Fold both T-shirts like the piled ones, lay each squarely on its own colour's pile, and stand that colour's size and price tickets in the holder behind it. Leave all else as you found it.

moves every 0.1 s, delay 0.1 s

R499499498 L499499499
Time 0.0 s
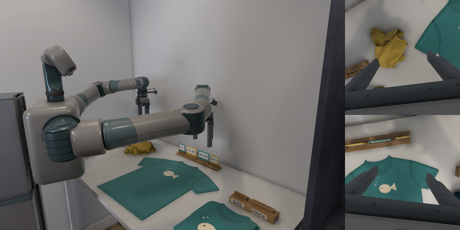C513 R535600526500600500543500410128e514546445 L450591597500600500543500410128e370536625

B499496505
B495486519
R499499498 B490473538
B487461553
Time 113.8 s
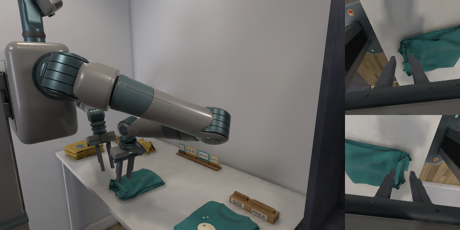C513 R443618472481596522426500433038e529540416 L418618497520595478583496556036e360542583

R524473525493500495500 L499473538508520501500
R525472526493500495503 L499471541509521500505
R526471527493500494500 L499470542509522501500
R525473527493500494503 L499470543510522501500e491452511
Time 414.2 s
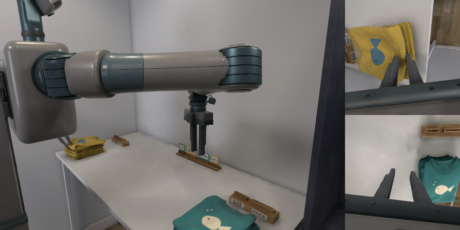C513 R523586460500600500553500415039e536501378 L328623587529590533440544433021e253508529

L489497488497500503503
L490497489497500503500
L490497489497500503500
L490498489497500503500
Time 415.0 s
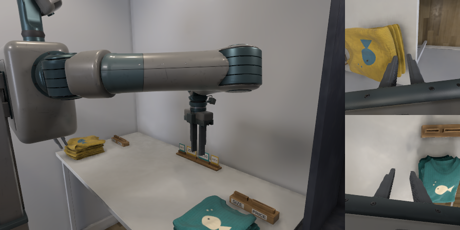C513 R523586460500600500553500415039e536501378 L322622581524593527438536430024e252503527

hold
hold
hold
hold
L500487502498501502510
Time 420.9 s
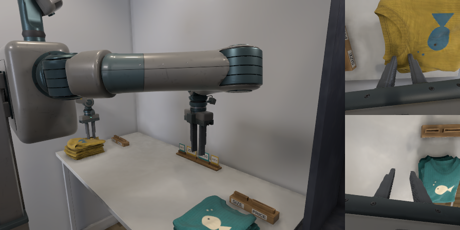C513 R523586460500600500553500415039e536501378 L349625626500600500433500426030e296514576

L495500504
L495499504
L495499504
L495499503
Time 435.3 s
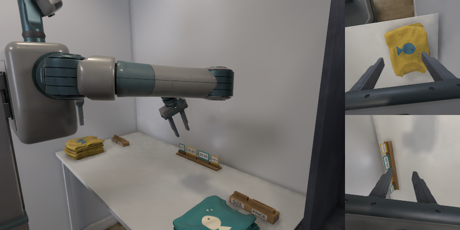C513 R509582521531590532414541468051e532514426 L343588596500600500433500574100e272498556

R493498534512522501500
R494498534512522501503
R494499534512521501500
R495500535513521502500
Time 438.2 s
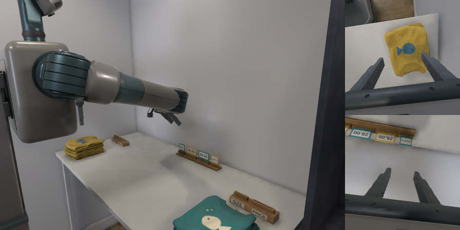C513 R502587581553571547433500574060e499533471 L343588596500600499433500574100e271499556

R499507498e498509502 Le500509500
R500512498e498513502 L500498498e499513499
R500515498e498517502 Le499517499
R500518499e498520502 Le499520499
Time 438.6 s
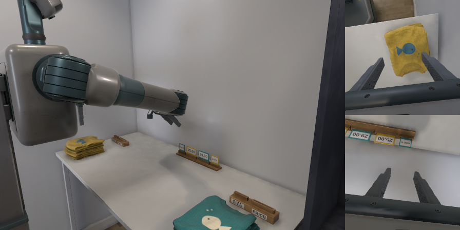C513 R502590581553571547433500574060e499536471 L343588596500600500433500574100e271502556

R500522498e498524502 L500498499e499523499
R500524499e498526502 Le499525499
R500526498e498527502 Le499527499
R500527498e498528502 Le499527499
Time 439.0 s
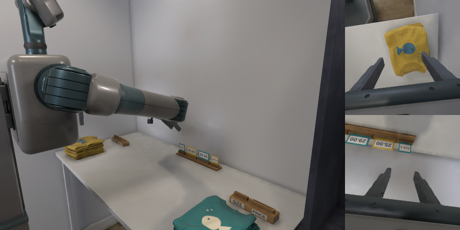C513 R502598581553571547433500574060e499544471 L343588596500600500433500574100e270509555

R500527498e498529502 Le500528500
R500527499e498529502 Le500529500
R500527499e498529502 Le501530501
R500525499e498527502 Le501528501
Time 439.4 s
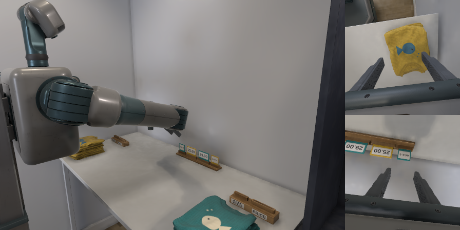C513 R502607581553571547433500574060e499553471 L343588596500600500433500574100e270518554

R499523498e498525502 Le502526502
R499520498e498522501 L500499498e502522502
R500517498e498519501 L500500498e502519502
R500513499e498515502 Le502515502
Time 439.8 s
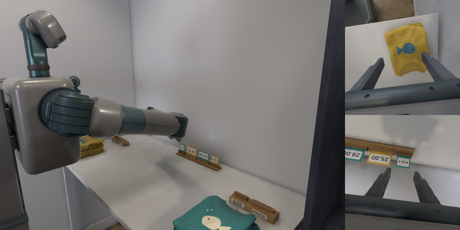C513 R502614581553571547433500574060e499560471 L343588596500600500433500574100e270525554

R500509499
hold
hold
hold
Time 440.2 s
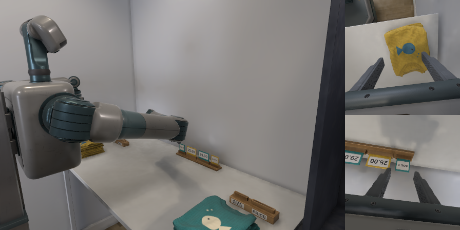C513 R502617581553571547433500574060e499563471 L343588596500600499433500574100e270527554

R502502500
R504505502501500500497
R506509504
R508511505e495500506
R510512507
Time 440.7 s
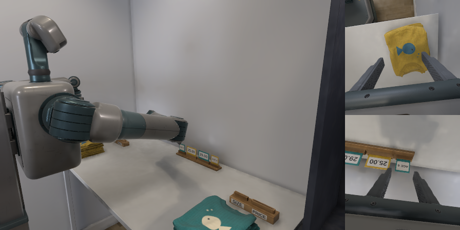C513 R503619582553571547433500575057e499564471 L343588596500600499433500574100e270527554

R512513508
R512515509
R513516509
R513516509
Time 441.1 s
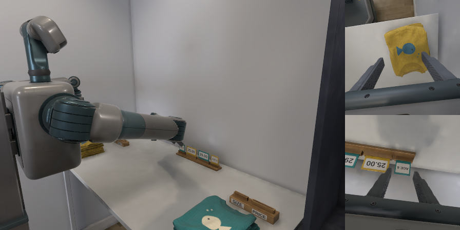C513 R507624586553571547433500575057e496564473 L343588596500600499433500574100e270527554

R513515509e489501509
R511515508e489498510
R511513507e490496510
R509510506
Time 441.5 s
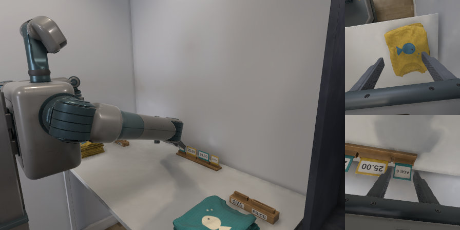C513 R511629589553571547433500574057e494564475 L343588596500600500433500574100e270527554

R508508505
hold
hold
hold
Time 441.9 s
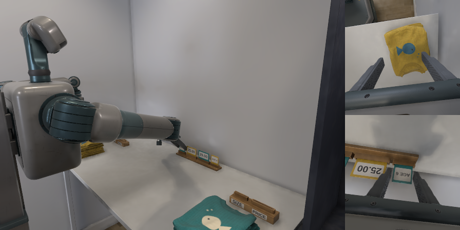C513 R512631591553571547433500575057e492565476 L343588596500600499433500574100e270528554

R500499499
hold
hold
R500499499500500500496
hold
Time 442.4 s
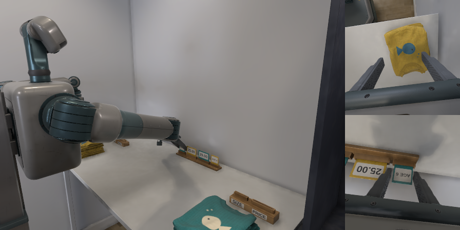C513 R513632591553571547433500574053e492565477 L343588596500600499433500574100e270528554

R500498498500500500496
R499498498
R499498498501500500496
hold
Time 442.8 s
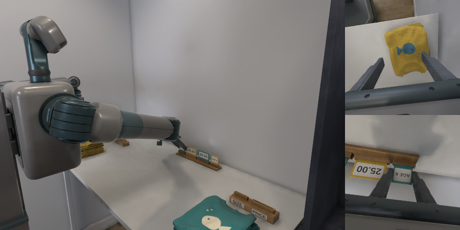C513 R512632591553571547433500574049e492565477 L343588596500600499433500574100e270528554

hold
R500499499500500500500
R500499499500500500506
hold
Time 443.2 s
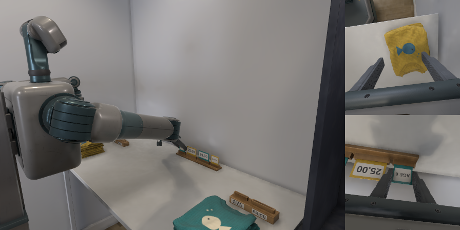C513 R512632591553570548433500574049e492565476 L343588596500600499433500574100e270528554

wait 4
R501498497
hold
hold
hold
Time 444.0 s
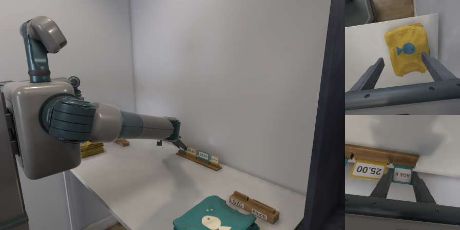C513 R513632591553570548433500574049e492565476 L343588596500600499433500574100e270528554

R500499498
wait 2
R500496498
R500492498
R500488498
R500486499499500500500
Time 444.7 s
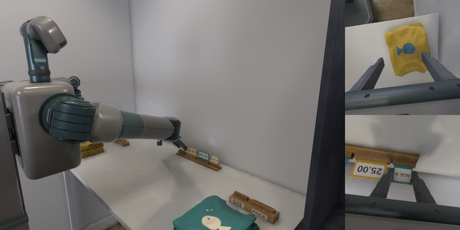C513 R513631590553570548433499574049e493564476 L343588596500600499433500574100e270528554

R500486499
R500486499
R500486498
R500487498
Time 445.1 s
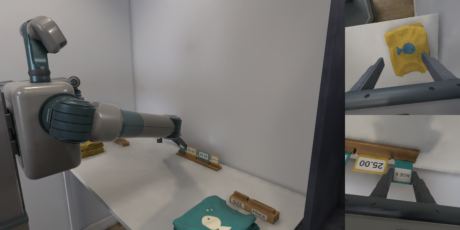C513 R513626591553571547433500574049e494562476 L343588596500600499433500574100e270528554

hold
R499494499
hold
hold
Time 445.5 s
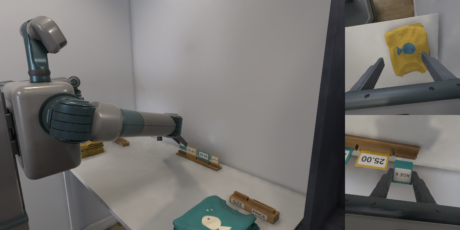C513 R513624590553571547433500574049e494560476 L343588596500600499433500574100e270528554

hold
hold
R496495495
R493491492
R489486489
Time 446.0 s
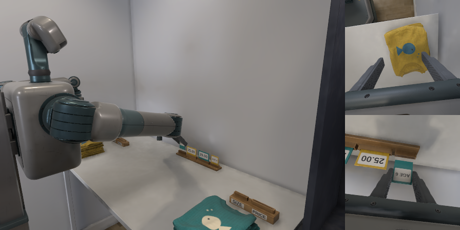C513 R512624590553571547433500574049e495560476 L343588596500600499433500574100e270528554

R487484487
R489483482
R493484476
R499486469
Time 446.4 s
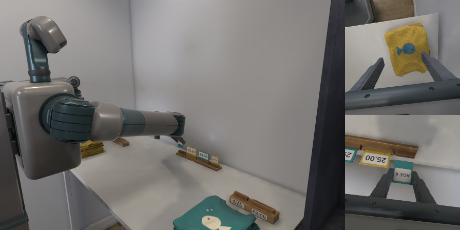C513 R509619586553571547433500574049e499558473 L343588596500600499433500574100e270528554

R505488463
R509489458
R511489454e530493467
R512489450e531492463
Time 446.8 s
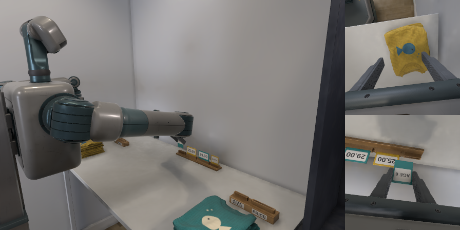C513 R511615575553571547433500574049e509557463 L343588596500600499433500574100e270528554

R513489448
R516490445
R519492444
R523494442
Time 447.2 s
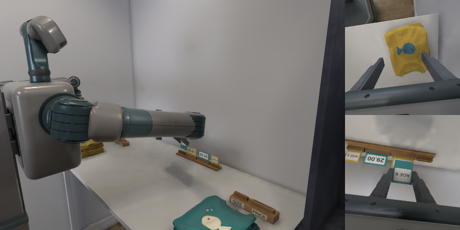C513 R515612559553571548433500574049e520555450 L343588596500600499433500574100e270527554

R526497441e526495448
R527498440
R528498439
R528498438
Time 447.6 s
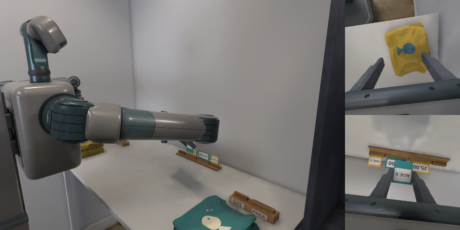C513 R524611542553570548433500574049e529553432 L343588596500600499433500574100e270527554

R529499437e517495437
R529499436e514493436
R530499436e511493434
R529498437e508492433
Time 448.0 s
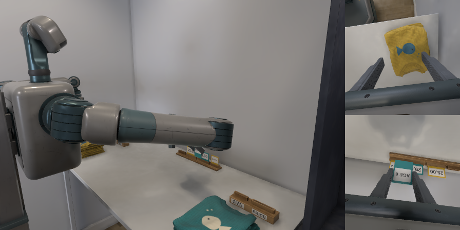C513 R534611523553571547433500574049e534552411 L343588596500600499433500574100e270527554

R529498437e504493433
R528498438e501491434
R528498439e498490434
R527498441
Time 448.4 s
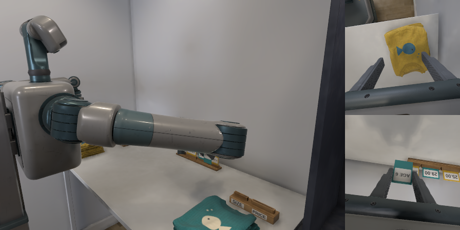C513 R544611504553571547433500574049e536549390 L343588596500600499433500574100e270527554

R526498443
R525500445
R525501447
R524502450e487491450
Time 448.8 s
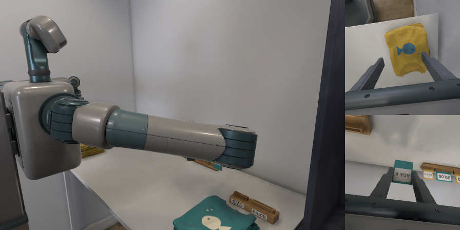C513 R553611487553571547433500574049e534547371 L343588596500600499433500574100e270527554

R524504452
R522505456
R521505458
R519505462
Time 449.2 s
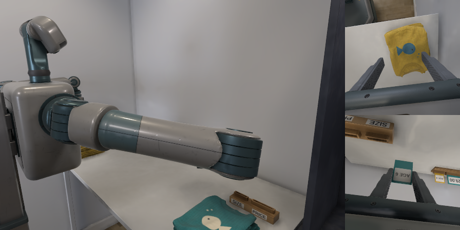C513 R561612472553571547433500574049e530545356 L343588596500600499433500574100e270528554

R518504465
R515504469
R513505474
R510509480
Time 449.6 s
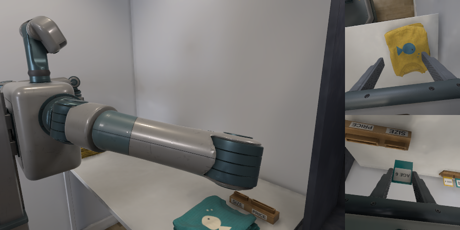C513 R567614462553571547433500574049e526544347 L343588596500600500433500574100e270528554

R507511486e496499492
R504509491
R502505495
hold
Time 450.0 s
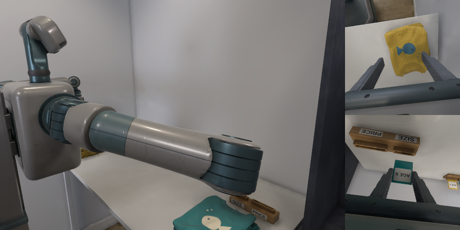C513 R569617458553571547433500574049e525544345 L344588596500600500433500574100e270528554

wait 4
R499499500
hold
hold
R499503500
R499505500
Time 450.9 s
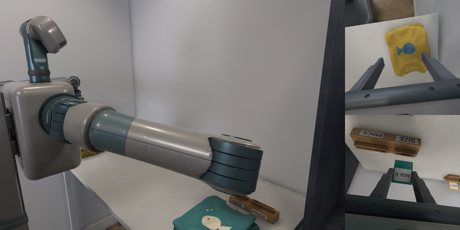C513 R569617458553571547433500574049e525544345 L343588596500600500433500574100e270528554

R499508499
R499508499
R499508499
R499506499
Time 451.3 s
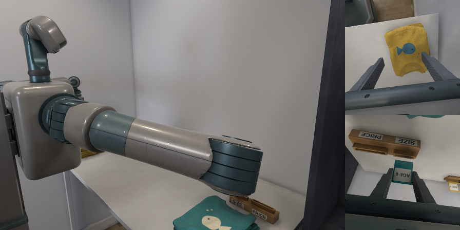C513 R569620458553571547433500574049e525545346 L343588596500600500433500574100e270528554

R499505499
R499504499
hold
hold
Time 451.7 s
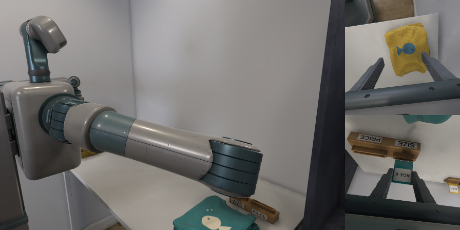C513 R569621458553571547433500574049e525546346 L343588596500600500433500574100e270528554

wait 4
R500499498
hold
R500500498
hold
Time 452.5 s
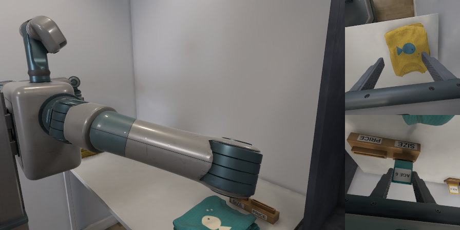C513 R569622458553571547433500574049e525546346 L343588596500600500433500574100e270528554

R500501499
R499501499
R499501499
R499501499
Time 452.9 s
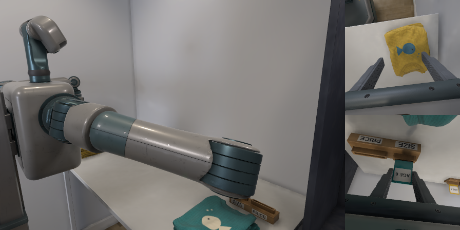C513 R569622457553571547433500574049e525546346 L343588596500600500433500574100e270528554

R499502499
R500503499
R500504499
R500504499
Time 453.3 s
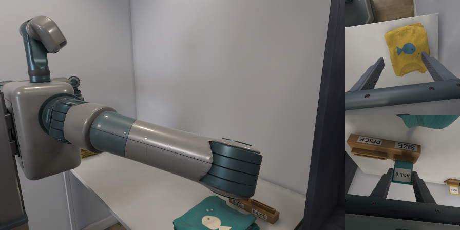C513 R569623457553571547433500574049e525546346 L343588596500600500433500574100e270528554

R499504500
R499504500
R499504500
R500504499
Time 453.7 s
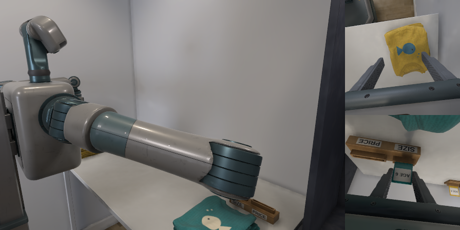C513 R569625458553571547433500574049e525547346 L343588596500600500433500574100e270528554

R500504499
hold
R500502499
R500502499
